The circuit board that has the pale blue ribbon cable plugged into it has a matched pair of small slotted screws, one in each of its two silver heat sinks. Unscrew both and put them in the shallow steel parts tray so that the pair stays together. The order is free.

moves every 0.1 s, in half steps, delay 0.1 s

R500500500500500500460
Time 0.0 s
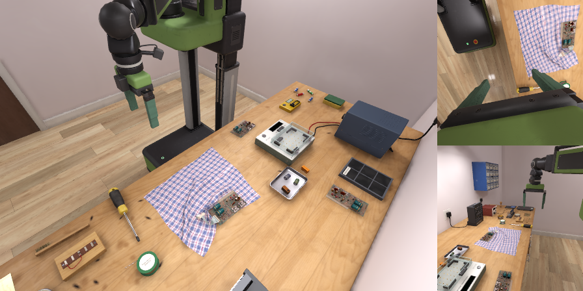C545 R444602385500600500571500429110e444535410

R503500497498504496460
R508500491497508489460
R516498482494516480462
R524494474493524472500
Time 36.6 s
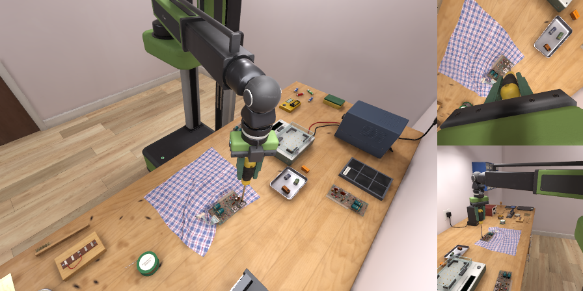C545 R523624345500600500600500508033e512557368

hold
hold
hold
hold
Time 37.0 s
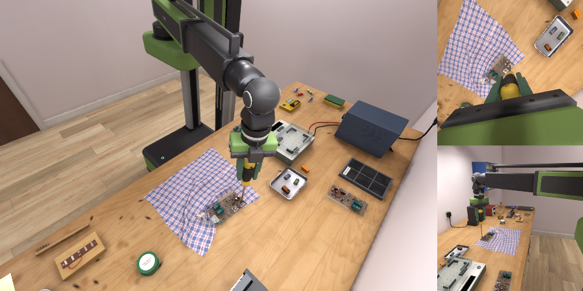C545 R523624345500600499600500508033e513557368

R501502499501456501500
R501502499501410501500
R500502500501376501500
R498502496503368500500
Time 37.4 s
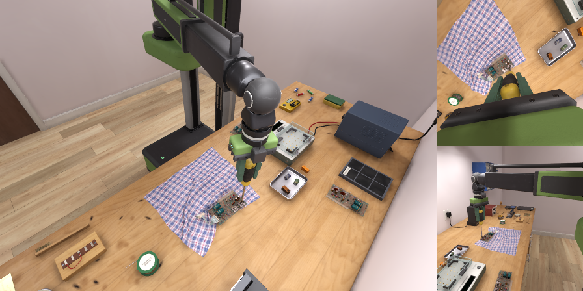C545 R523624345500600499589501546033e513557368

R497502497503366500500
R497502497503364500500
R497502500500364500500
R497502500500364500500
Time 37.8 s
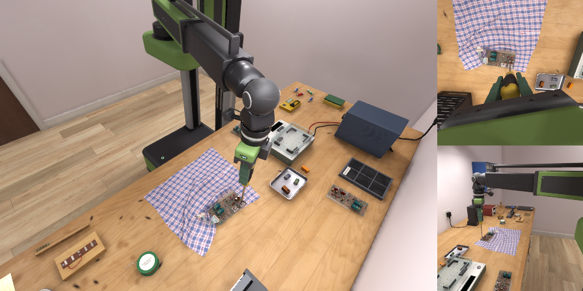C545 R522624345500600499538500592033e512557367

R499502499501364501500
R499502499501364501500
R501502496503362503500
R499502499501362501500
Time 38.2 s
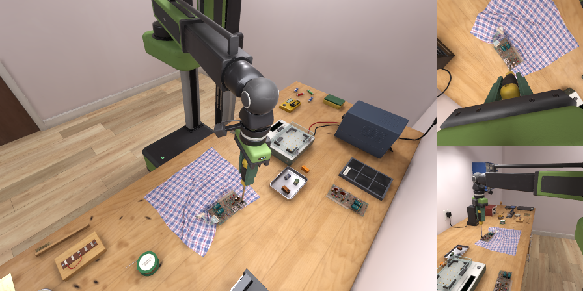C545 R522624344501600499451501587033e512557368

R497502497501364501500
R499502499501364501500
R501502496503364503500
R503502497502370504500
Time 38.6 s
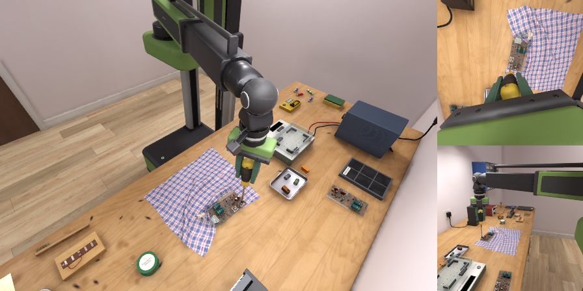C545 R522624344501600499403501524033e512557367

R500502500500408503500
hold
R497502497501484501500
hold
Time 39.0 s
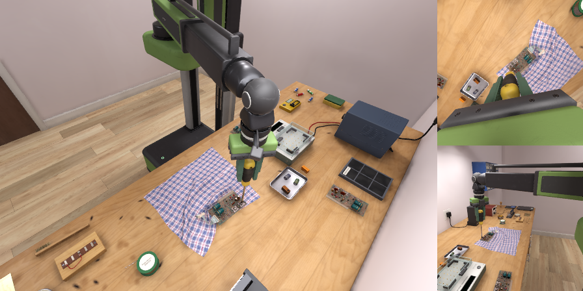C545 R523624344501600499401501485033e512557367

hold
hold
R499494499e503492500
R499482499e503480500
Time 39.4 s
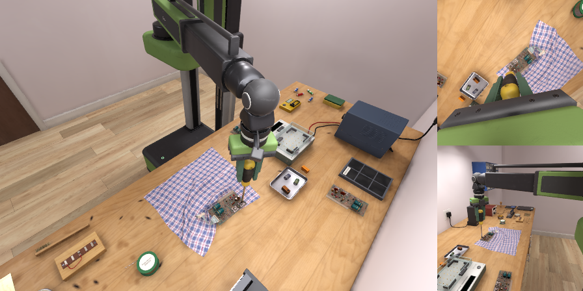C545 R523624344501600500401501484033e512557367

R499474499e503474500
R500476500e500478500
hold
hold
